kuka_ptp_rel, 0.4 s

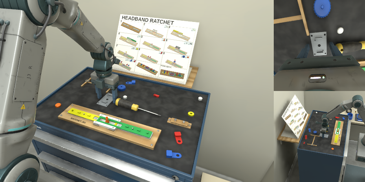R joints -8 28 -1 108 0 44 7, 541 54 12, 0 -1 -100, -1 -100 1, 70. Torso joints 551. Base. Camera -39 -368 538, 74 35 -57, 43 -90 0

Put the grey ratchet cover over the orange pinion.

PTP_REL {A1 0.18, A2 0.20, A3 0.08, A4 0.03, A5 0.12, A6 -0.25, A7 -0.20}
